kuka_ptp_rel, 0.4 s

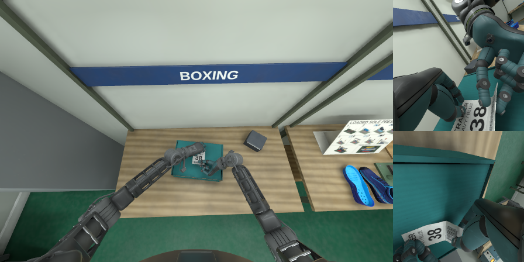R joints -6 13 -21 93 -121 77 -27, 364 -20 171, 38 87 -32, -73 7 -68, 0, tips 15 36 125, 16 54 126, 6 45 63, -10 42 56. L joints 13 22 -52 84 -120 23 139, 445 -32 158, 17 -31 -93, -46 81 -36, 7, tips 15 -36 124, 21 -58 125, 4 -58 125, -13 -59 121. Torso joints 686. Base. Head 0 66. Camera 220 0 977, 41 0 -91, 0 -100 0

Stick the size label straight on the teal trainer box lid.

R: PTP_REL {A1 -0.08, A2 0.01, A3 -0.01, A4 0.04, A5 -0.01, A6 -0.03, A7 0.01}
R: GRIP(11.8)
R: SET_thumb({thumb_x 0.5, thumb_y 0.7, thumb_z 0.7})
R: SET_index({index_x -0.2, index_y 7.6, index_z -1.2})
R: SET_middle({middle_x 0.1, middle_y -0.9, middle_z 5.6})
R: SET_ring({ring_x 0.1, ring_y -0.6, ring_z 4.6})
L: PTP_REL {A1 -0.08, A2 0.03, A3 0.01, A4 0.06, A5 -0.06, A6 -0.01, A7 0.04}
L: GRIP(12.4)
L: SET_thumb({thumb_x -0.1, thumb_y 1.7, thumb_z 0.0})
